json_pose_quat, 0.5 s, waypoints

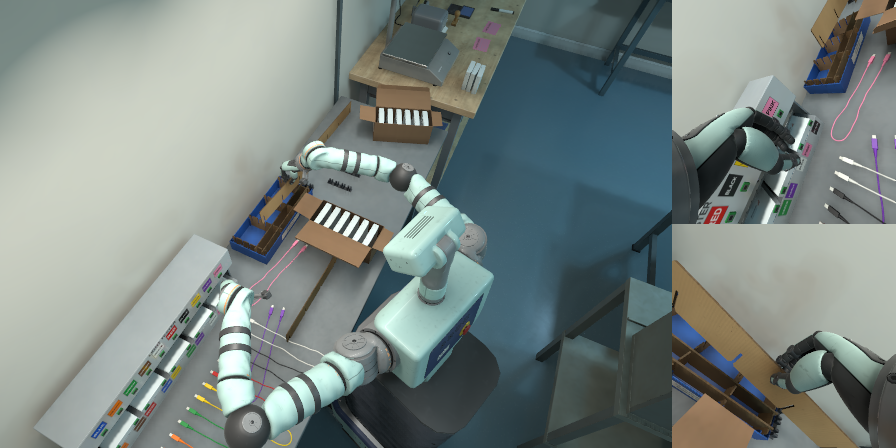R 691 -80 200, 4 2 -100, 96 27 4, 0, tips 13 34 104, 20 46 106, 6 45 105. L 446 339 221, 0 0 -100, -98 17 0, 13, tips 13 -27 105, 20 -53 105, 6 -53 106. Base. Camera -109 533 1348, 39 -43 -81, -70 -71 3
{"right": {"position": [0.691, -0.080, 0.200], "rotation": [0.011, 0.603, 0.798, 0.019], "gripper": 0.000, "thumb": [0.013, 0.034, 0.104], "index": [0.020, 0.046, 0.106], "middle": [0.006, 0.045, 0.105]}, "left": {"position": [0.446, 0.339, 0.221], "rotation": [0.001, 0.643, -0.766, 0.002], "gripper": 0.013, "thumb": [0.013, -0.027, 0.105], "index": [0.020, -0.053, 0.105], "middle": [0.006, -0.053, 0.106]}, "base": [0.000, 0.000, 0.000]}

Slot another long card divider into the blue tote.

{"right": {"position": [0.714, -0.005, 0.163], "rotation": [0.015, 0.606, 0.795, 0.023], "thumb": [0.014, 0.041, 0.101], "index": [0.019, 0.043, 0.104], "middle": [0.005, 0.042, 0.104]}, "left": {"gripper": 0.014, "thumb": [0.013, -0.026, 0.105]}}
